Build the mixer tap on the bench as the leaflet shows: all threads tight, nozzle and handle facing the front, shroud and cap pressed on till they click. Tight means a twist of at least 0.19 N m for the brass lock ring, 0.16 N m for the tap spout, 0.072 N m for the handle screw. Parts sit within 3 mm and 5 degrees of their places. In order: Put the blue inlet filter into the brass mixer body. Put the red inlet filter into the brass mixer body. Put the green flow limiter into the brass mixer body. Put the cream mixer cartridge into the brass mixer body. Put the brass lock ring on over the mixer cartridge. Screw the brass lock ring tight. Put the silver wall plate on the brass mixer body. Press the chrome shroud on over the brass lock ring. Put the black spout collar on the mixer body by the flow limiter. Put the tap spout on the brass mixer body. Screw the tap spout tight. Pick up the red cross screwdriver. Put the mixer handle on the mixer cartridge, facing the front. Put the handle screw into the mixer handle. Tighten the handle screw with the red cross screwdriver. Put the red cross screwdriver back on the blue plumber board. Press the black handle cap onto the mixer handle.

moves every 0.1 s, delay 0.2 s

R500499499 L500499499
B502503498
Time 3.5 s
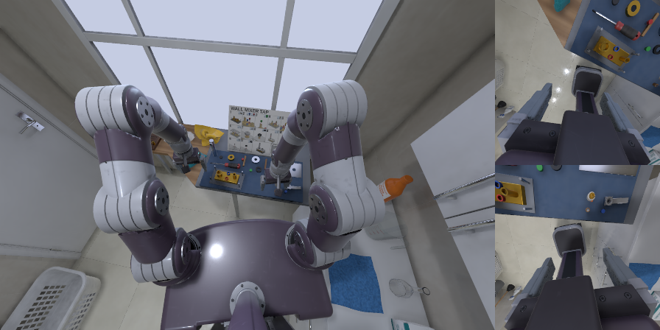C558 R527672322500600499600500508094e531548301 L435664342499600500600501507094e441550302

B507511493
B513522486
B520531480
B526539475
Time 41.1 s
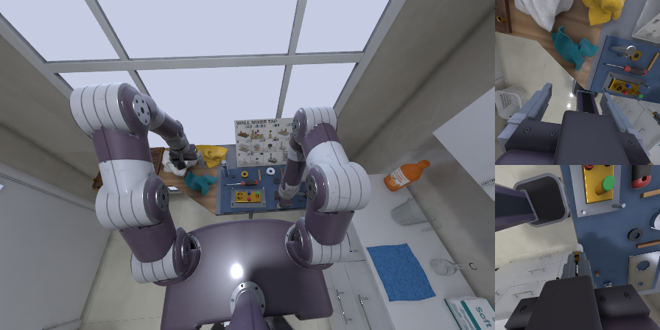C558 R534700312501600501483499598008e532573318 L432661344500600500600500507094e439549302

R456493509499462501500
R456493515499462501500
R456493519500463501500
R462494518500467501500
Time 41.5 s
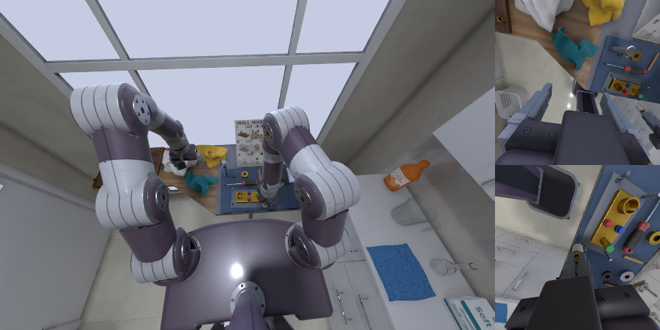C558 R515697316501600500431501573008e516570313 L432661344500600500600500507094e439549302

R468495516501472500500
R470497515501474500500
R468499515500472500500
R467501515500472500500
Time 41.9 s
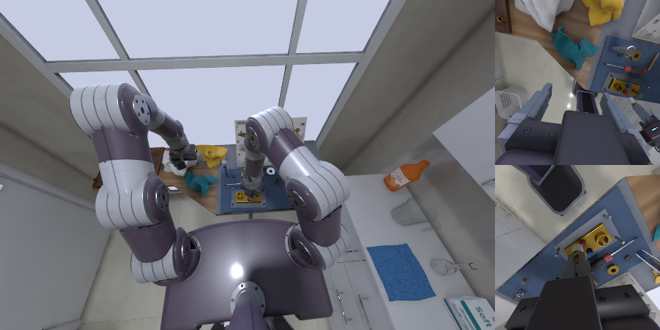C558 R500695324501600500406501534008e507570311 L432661344500600500600500507094e440549302

R474504512500479501500
R484507508500487501500
R492505503501493501500
R499501500
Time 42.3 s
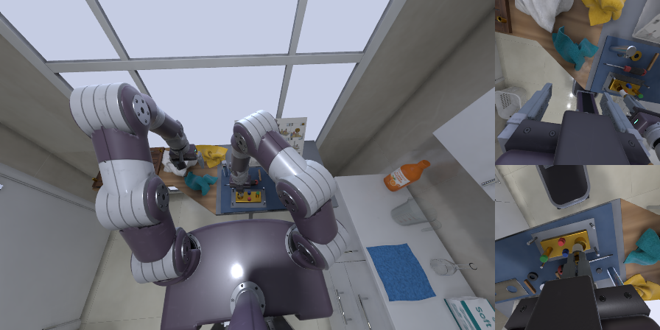C558 R488698330501600500400501502008e502574312 L432661344500600500600500507094e440549302

hold
hold
hold
hold
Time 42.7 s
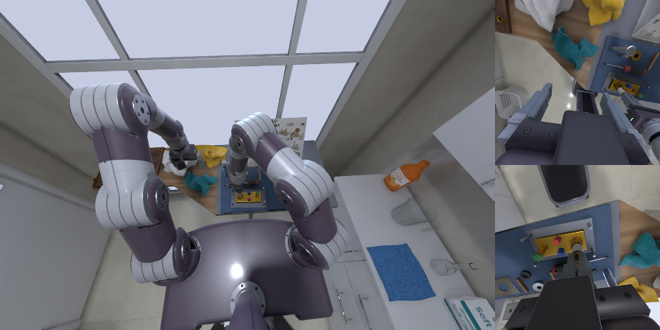C558 R488698330500600500400500500008e501575312 L432661344500600500600500507094e440549302

R501500499
R503501499
R503503499
R502504499
R501504499
R501504499
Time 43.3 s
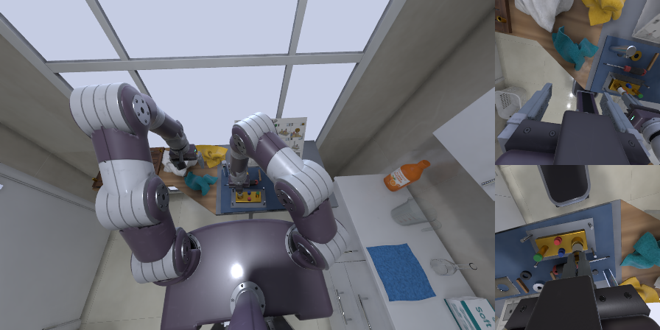C558 R488699330500600500400500500008e501576312 L432661344500600500600500507094e440549302

R501504499
R501504499
R501505499
R501505499
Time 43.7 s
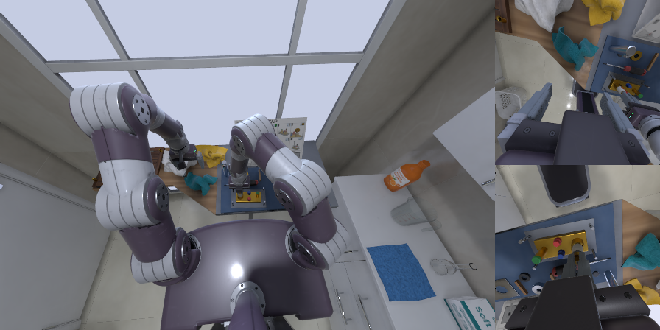C558 R488702330500600500400500500008e501578313 L432661344500600500600500507094e440549302

R501504499
R501504499
R501504499
R501505499
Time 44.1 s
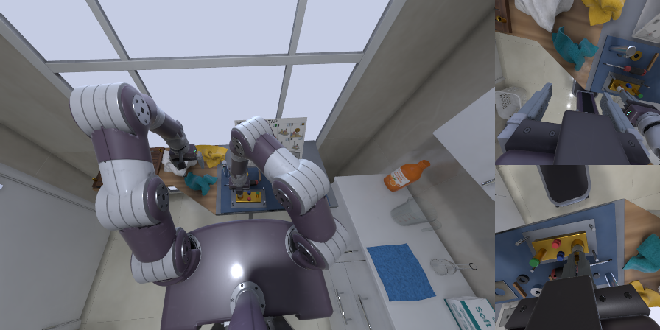C558 R488704330500600500400500500008e500580314 L432661344500600500600500507094e440549302

R501505499
R501504499
R501504499
R501504499
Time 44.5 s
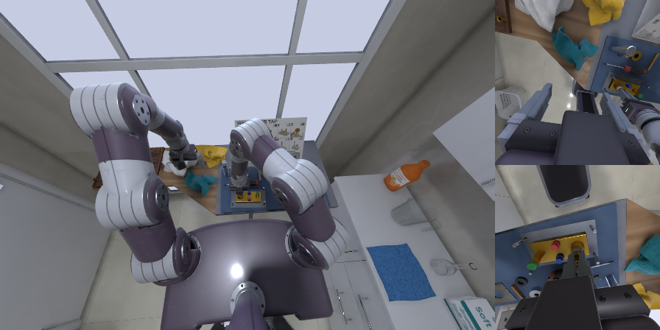C558 R488706330500600500400500500008e499582315 L432661344500600500600500507094e440549302

R501503499500501500500
hold
hold
hold
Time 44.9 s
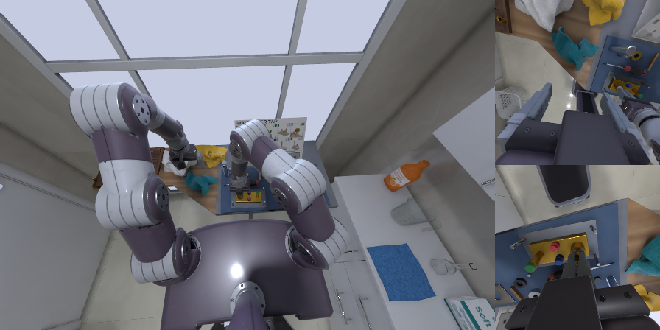C558 R488708330500600500400500500008e499583315 L432661344500600500600500507094e440549302

R501501499
R500500499500500500514
R500500499500500500513
hold
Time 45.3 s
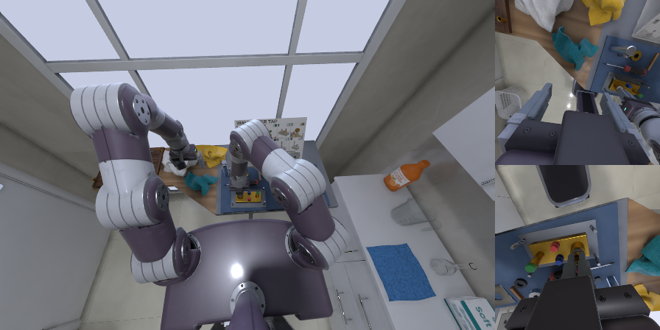C558 R488708330500600500400500501008e499583315 L432661344500600500600500507094e439549302

hold
R501497499
R501490499
R501484501
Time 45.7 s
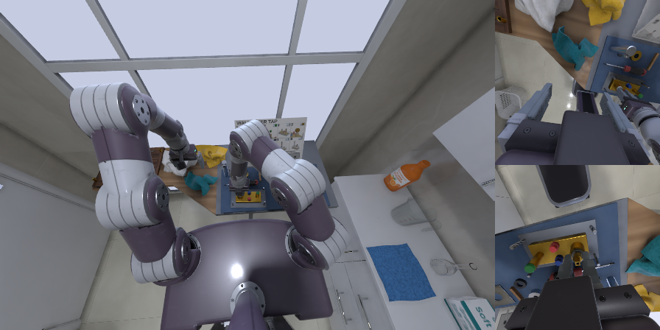C558 R488708330500600500400500501021e499583315 L432661344500600500600500507094e440549302

R503485510500503500500
R504491522500508500540
R505502534500512500540
R507511543500515500540
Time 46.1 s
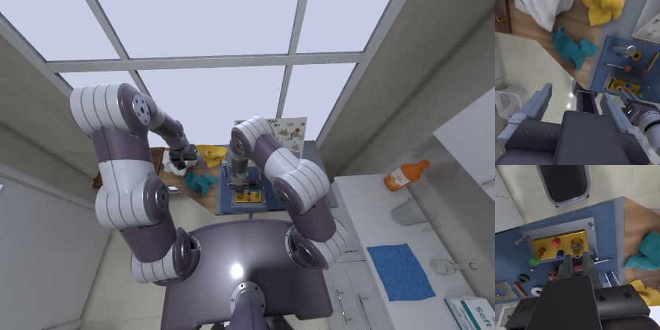C558 R489702334500600500400500504021e502579316 L432661344500600500600500507094e440549302

R507516547500516500510
R507518546501516500500
R507518543501515500500
R506516539501513500500
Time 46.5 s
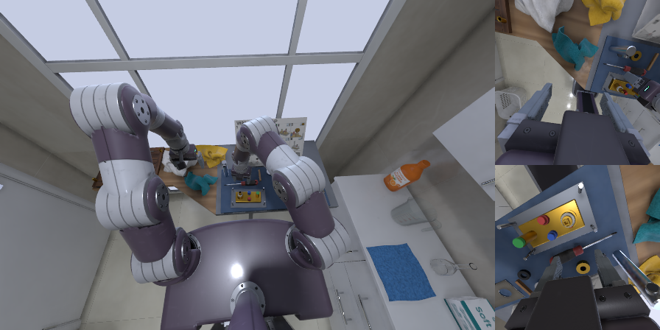C558 R491708353500600499404501527064e507591325 L432661344500600500600500507094e440549301

R505512529501510500500
R503507518502506501500
R501503508502503501500
R501500501501501500500
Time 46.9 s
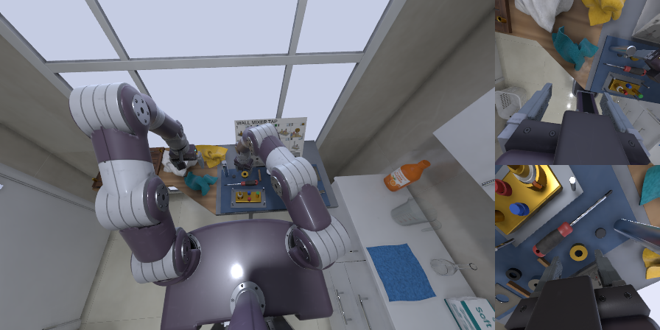C558 R493714368500600499410501543064e510601330 L432661344500600500600500507094e440549301

hold
hold
R501507498
R502515497
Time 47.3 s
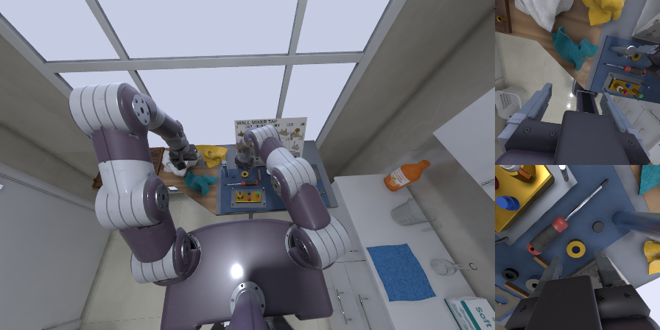C558 R494715369500600500411500545064e510602330 L432661344500600500600500507094e440549302

R502519497
R502520498
R501517498
R501513498
